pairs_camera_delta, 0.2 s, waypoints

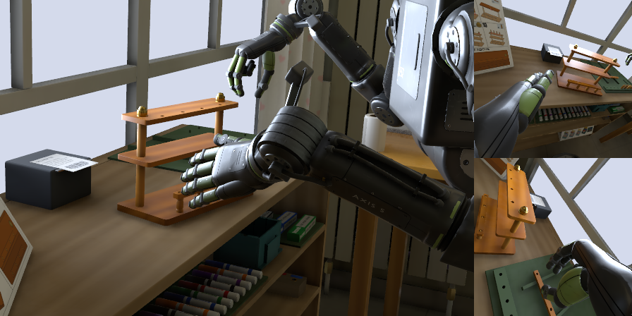R 27 -147 1677, -16 97 21, -93 -8 -35, 27, tips 15 26 124, 24 68 125, 6 68 125, -9 40 66, -21 39 60. L 32 34 1089, 31 38 87, 93 8 -37, 30, tips 56 -104 74, 27 -144 96, 4 -153 102, -18 -145 97, -40 -123 85. Base. Camera 469, 6 -96 -26

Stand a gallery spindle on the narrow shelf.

R: position x=+41 y=+8 z=+43 rotation rx=+0.5 ry=+2.6 rz=-0.8 grip=-1 thumb thumb_x=+0 thumb_y=+0 thumb_z=+0 index index_x=+1 index_y=+0 index_z=+0 middle middle_x=+0 middle_y=+0 middle_z=+0 ring ring_x=+0 ring_y=+0 ring_z=+0 little little_x=+0 little_y=+0 little_z=+0 | L: position x=+0 y=-1 z=-1 rotation rx=-0.1 ry=+0.4 rz=+0.4 grip=-1 thumb thumb_x=+1 thumb_y=+1 thumb_z=+1 index index_x=+0 index_y=-1 index_z=-1 middle middle_x=+0 middle_y=+0 middle_z=+0 ring ring_x=+0 ring_y=-1 ring_z=+0 little little_x=+0 little_y=+0 little_z=-1 | base forward=+0 left=+0 turn_left=+0.0
